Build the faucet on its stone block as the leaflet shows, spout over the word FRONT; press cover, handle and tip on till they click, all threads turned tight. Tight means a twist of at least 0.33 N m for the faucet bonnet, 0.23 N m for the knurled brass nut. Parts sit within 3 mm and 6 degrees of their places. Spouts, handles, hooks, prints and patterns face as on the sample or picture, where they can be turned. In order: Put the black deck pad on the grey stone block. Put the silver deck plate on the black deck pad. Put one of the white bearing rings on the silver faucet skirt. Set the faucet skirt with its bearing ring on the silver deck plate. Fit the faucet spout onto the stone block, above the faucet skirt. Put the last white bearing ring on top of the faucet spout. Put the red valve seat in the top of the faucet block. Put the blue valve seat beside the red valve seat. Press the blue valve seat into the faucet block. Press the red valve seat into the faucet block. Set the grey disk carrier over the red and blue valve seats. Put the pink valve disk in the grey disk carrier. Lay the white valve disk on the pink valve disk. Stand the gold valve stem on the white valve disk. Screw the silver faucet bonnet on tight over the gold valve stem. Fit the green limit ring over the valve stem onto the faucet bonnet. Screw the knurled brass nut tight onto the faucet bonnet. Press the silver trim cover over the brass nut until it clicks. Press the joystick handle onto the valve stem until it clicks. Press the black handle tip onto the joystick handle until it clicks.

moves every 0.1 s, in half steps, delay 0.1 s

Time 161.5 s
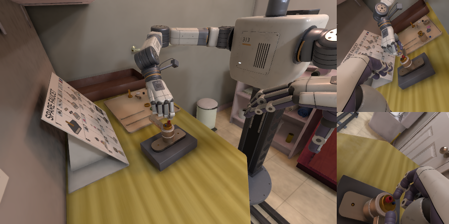C533 R493581366505600495542493410011t518528606i518566608m506543574r490540566l478539560e488526470 L553549309478595522568531434096t515512623i521394624m504394625r487393622l472396602e650542298

hold
hold
hold
R502504502
R500510500
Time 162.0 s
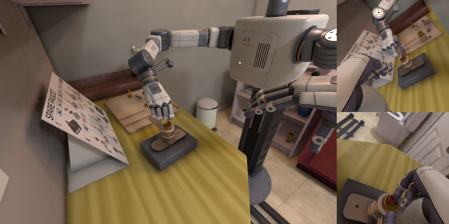C533 R493582366510599497543492410011t518528606i518566608m506543574r490540566l478539560e488528468 L553549309477595522568531434096t515512623i521394624m504394625r487393622l472396602e650542298

R500514500502500500500
R498514500
R500516500
R498520502
R498524502
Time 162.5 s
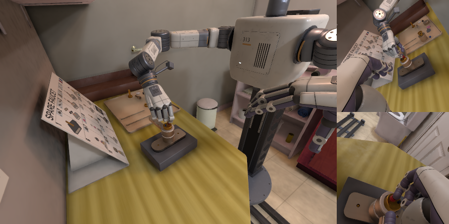C533 R493584366510599497543493410011t518528606i518565606m506543574r490540566l478539560e488529468 L553549309477595522568531434096t515512623i521394624m504394625r487393622l472396602e650542298

R498528502
R498524502i499501503
R498516504i499502504
R496500504i499502506e500490498
R496484504i499503506e500482500
